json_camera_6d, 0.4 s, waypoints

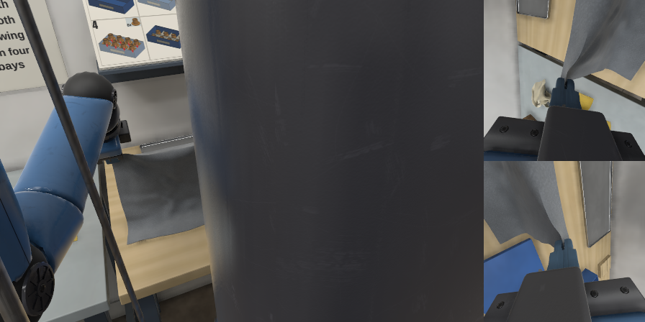R -48 -64 782, -20 41 89, -32 -89 33, 3. L -283 -10 703, -20 41 89, 32 89 -33, 3. Base. Camera 500, -5 -88 -47
{"right": {"position": [-0.048, -0.064, 0.782], "rotation": [-0.925, 0.217, -0.312, -0.320, -0.887, 0.332], "gripper": 0.003}, "left": {"position": [-0.283, -0.010, 0.703], "rotation": [0.925, -0.217, 0.312, 0.320, 0.887, -0.333], "gripper": 0.003}, "base": [0.000, 0.000, 0.000]}

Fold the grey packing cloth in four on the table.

{"right": {"position": [-0.057, -0.052, 0.819], "rotation": [-0.925, 0.217, -0.312, -0.328, -0.871, 0.366], "gripper": 0.000}, "left": {"position": [-0.292, 0.003, 0.740], "rotation": [0.925, -0.219, 0.311, 0.330, 0.868, -0.370], "gripper": 0.000}, "base": [0.000, 0.000, 0.000]}
